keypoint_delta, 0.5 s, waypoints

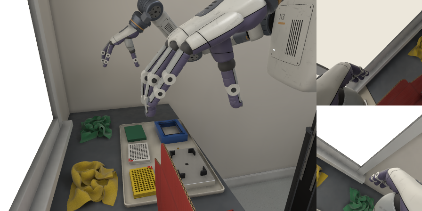R -140 173 819, -5 100 5, -99 -5 -10, 96, tips 15 -12 123, 21 106 124, 4 106 125, -13 107 122, -28 104 102. L 48 114 288, 0 100 0, 100 0 2, 96, tips 15 12 123, 21 -106 124, 4 -106 125, -12 -107 122, -28 -104 102. Base. Camera 535, -1 39 92, 100 1 0

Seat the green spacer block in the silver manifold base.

R487676534498499512502500486 L500500500 B500500500
